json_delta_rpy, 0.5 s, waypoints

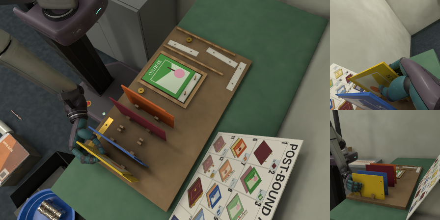R 506 -360 104, 99 0 -17, -1 -100 0, 12, tips 15 35 124, 21 62 125, 4 62 125, -12 63 122, -28 65 109. Base. Camera 741 -293 702, -21 27 -94, 84 53 -4

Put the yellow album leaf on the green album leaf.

{"arm": {"position": {"x": 8.1, "y": 0.4, "z": 1.3}, "rotation": {"roll": 0.0, "pitch": 0.1, "yaw": -0.1}, "grip": 0.16, "thumb": {"thumb_x": 0.1, "thumb_y": -2.6, "thumb_z": 0.8}, "index": {"index_x": 0.0, "index_y": -0.1, "index_z": 1.0}, "middle": {"middle_x": -1.0, "middle_y": 0.1, "middle_z": 0.0}, "ring": {"ring_x": 0.0, "ring_y": -0.1, "ring_z": 0.0}, "little": {"little_x": 0.1, "little_y": -0.1, "little_z": 0.0}}, "base": {"forward": 0.0, "left": 0.1, "turn_left": 0.0}}
